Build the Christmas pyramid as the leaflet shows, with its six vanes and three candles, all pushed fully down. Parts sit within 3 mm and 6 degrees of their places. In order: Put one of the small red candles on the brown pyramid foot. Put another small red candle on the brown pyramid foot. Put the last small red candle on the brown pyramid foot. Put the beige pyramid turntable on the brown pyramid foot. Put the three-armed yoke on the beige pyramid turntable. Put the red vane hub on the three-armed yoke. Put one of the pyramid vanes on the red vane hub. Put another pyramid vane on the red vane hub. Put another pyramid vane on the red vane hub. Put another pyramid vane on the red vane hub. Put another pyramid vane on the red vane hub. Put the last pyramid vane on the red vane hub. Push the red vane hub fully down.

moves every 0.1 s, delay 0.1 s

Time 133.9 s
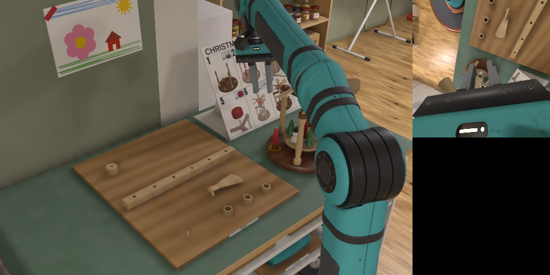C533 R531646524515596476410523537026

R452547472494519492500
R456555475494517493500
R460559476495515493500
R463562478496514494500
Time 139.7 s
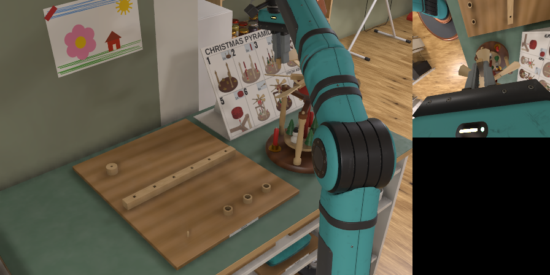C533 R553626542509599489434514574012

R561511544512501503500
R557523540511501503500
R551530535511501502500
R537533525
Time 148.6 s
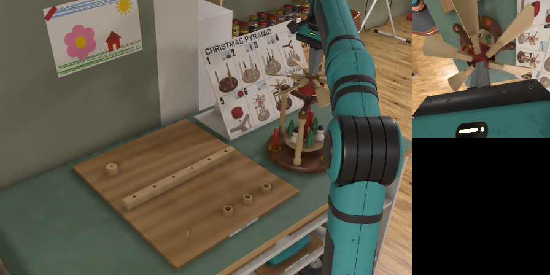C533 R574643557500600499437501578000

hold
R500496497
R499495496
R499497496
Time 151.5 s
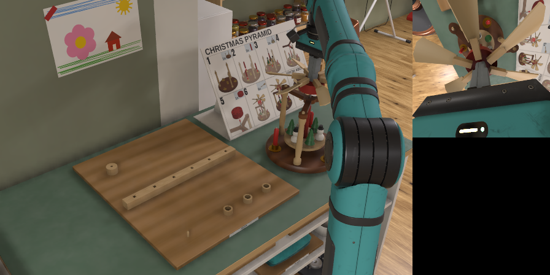C533 R574649557499600501437499577000

R500478498
R500484498
hold
hold
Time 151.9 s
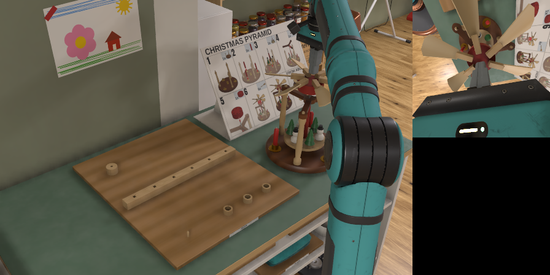C533 R574643557500600501437499577000

hold
hold
hold
hold
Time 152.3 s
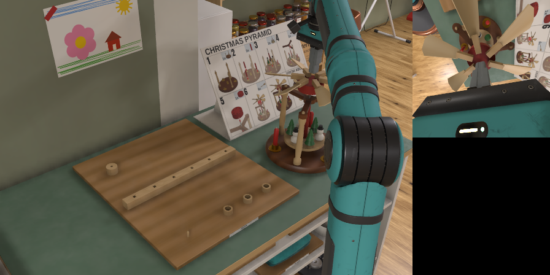C533 R574643557499600501437499577000

R501489497
R500480494500500500540
R500471480500500500540
R498467464500500500540
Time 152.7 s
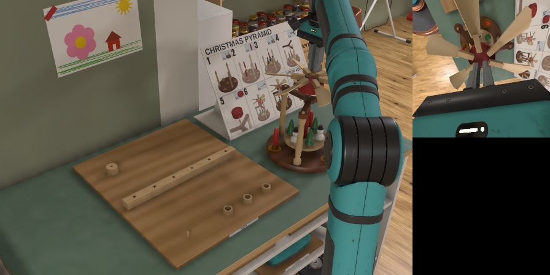C533 R574639556499600501437499577030

R498471446500500500540
R497477435500500500540
R497484429500500500540
R496487427500500500522
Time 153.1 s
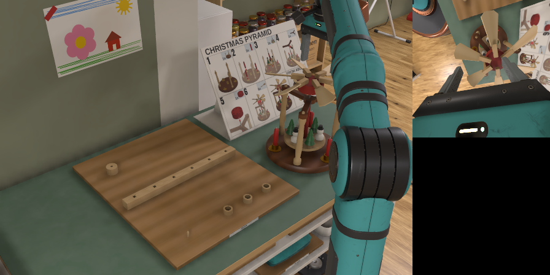C533 R573631538500600501437499577109

R496488428
R497489432
R497491443499500500500
R498493457
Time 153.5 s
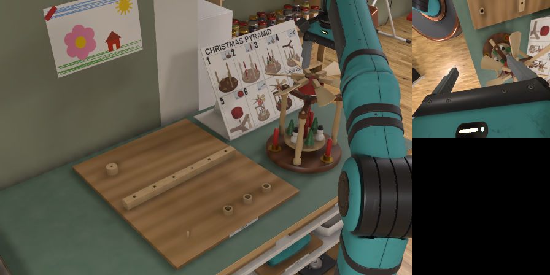C533 R572628516500600501437499577110

R499496474
R500498486
hold
hold
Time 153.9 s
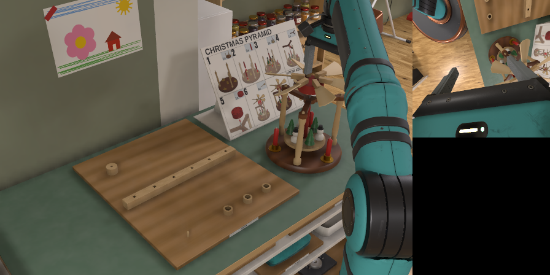C533 R571627510500600500437500577110

hold
hold
hold
hold
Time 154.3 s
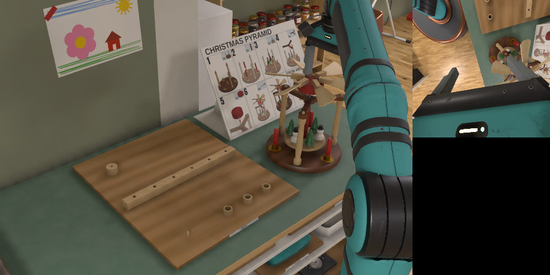C533 R571627510500600500437500577110

hold
hold
hold
hold
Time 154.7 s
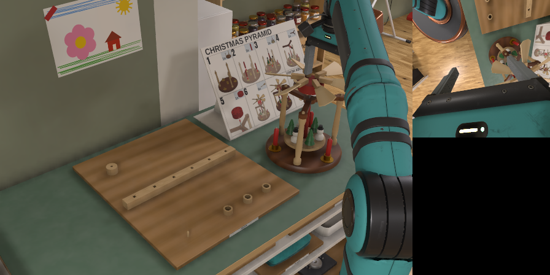C533 R571627510500600500437500577110

done
